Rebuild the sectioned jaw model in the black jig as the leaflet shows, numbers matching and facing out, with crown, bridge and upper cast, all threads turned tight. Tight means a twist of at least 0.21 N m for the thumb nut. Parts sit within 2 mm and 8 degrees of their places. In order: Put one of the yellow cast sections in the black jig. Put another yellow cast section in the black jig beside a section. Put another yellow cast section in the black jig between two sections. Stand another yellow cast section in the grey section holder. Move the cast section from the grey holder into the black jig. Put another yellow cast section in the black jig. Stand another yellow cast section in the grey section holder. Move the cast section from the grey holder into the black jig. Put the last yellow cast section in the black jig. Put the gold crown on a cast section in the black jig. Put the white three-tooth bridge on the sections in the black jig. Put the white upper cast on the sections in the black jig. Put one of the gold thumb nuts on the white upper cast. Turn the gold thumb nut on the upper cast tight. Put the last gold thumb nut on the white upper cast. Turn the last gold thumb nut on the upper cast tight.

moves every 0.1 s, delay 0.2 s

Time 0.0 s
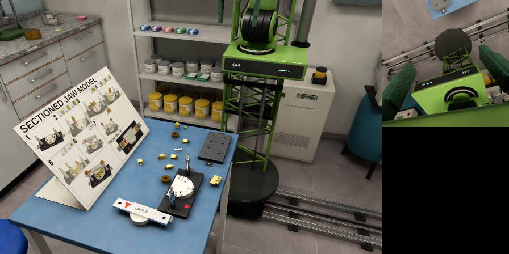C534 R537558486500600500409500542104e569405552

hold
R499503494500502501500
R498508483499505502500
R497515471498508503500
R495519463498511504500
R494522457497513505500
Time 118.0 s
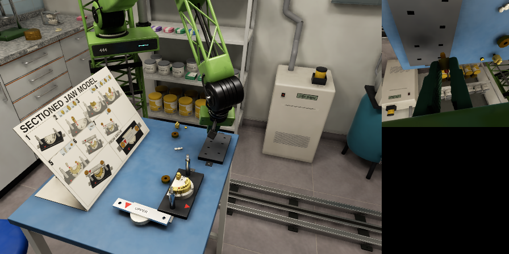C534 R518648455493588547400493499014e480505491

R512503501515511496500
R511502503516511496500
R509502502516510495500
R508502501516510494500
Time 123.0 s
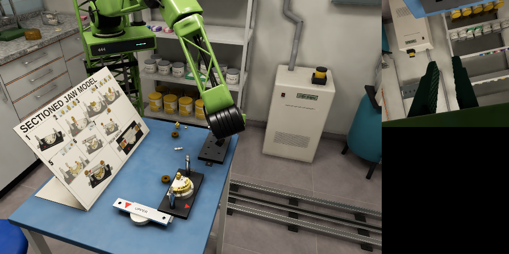C534 R537639472516550585402500518022e478528486

B476477552
B482485539
B490493521
hold
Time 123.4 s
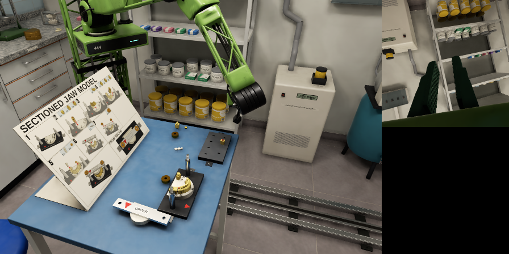C534 R548639506501550586400500501022e488528510

hold
hold
hold
hold
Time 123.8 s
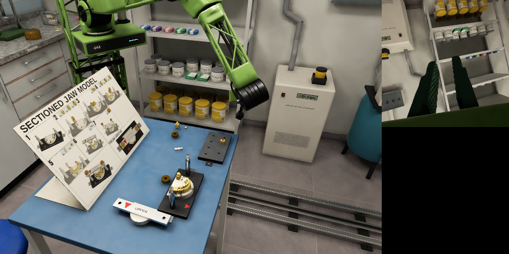C534 R549639510499550586400500499022e490528515

R500500499499500500500
R498502494495501501500
R495504487490502502500
R493505481486502502500
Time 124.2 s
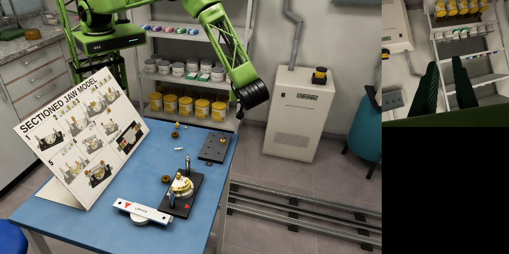C534 R549639510499551586400500499022e490528515

R492506478483503502500
R492506477482503502500
R492506477481503503503
R492506476481503503503
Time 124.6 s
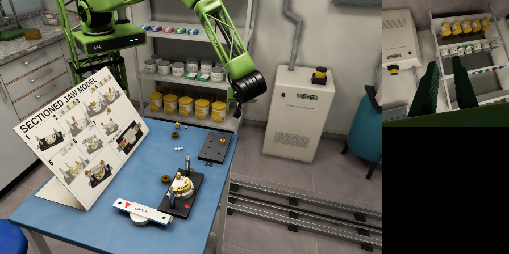C534 R546642502500568573400497503022e487521516

R491505476481503503500
R491505475481503503500
R491505476481503503500
R491505476482503503500
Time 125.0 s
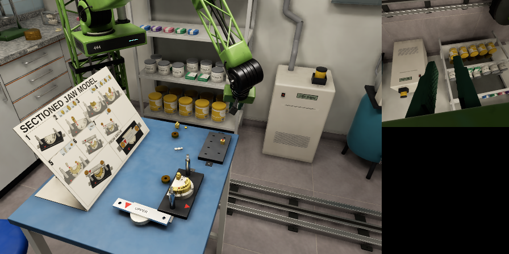C534 R543644492500585552401495509025e484512518

R491504475482503503500
R492504475481503503500
R491503475481503503500
R491503475481503503500
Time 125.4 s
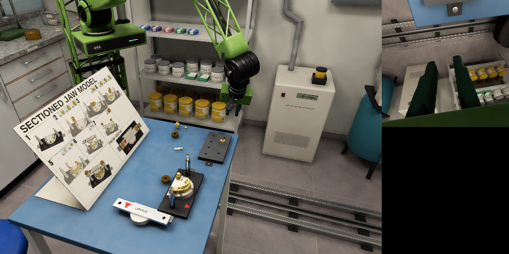C534 R539646481498596528401493515025e483505521

R491503475481503503500
R491502475481503503500
R491501475481503503503
R491502475481503503500
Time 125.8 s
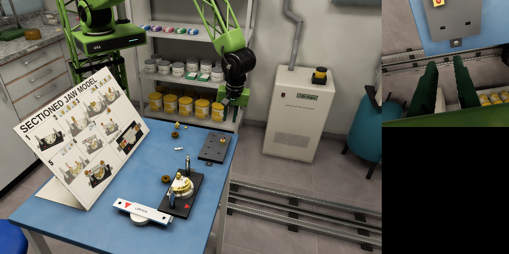C534 R535648470495600502402494521025e482500524

R490501475482503503500
R490501476482503503500
R491501477483503503500
R493500480484502503500
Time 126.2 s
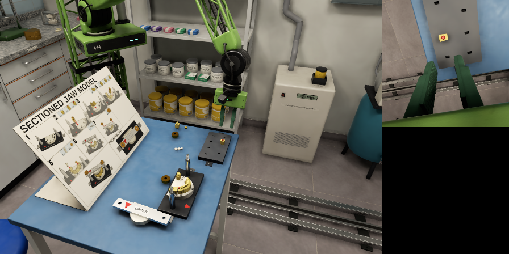C534 R531648459490597476404497527028e483498526

R493500482486502502500
R495500489491501502500
R498500495496501501500
hold
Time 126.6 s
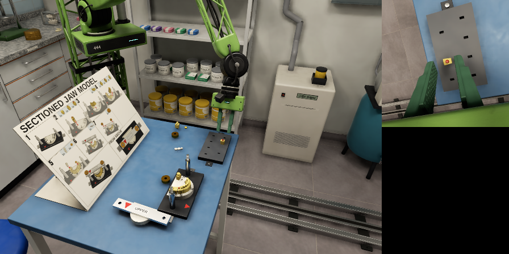C534 R528648451486589457405500530028e485499526

hold
R500507498
R499515497500501500500
R499518496500502500500
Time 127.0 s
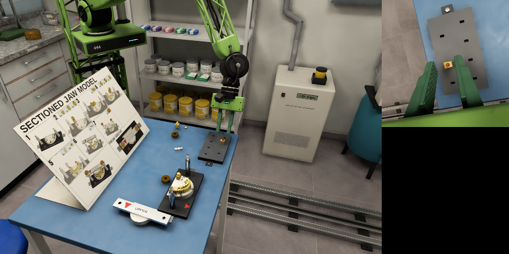C534 R527648451486588455405500531028e485500527

R499517497
R499514498499501500500
R499512499499500500489
R500508499500500500500
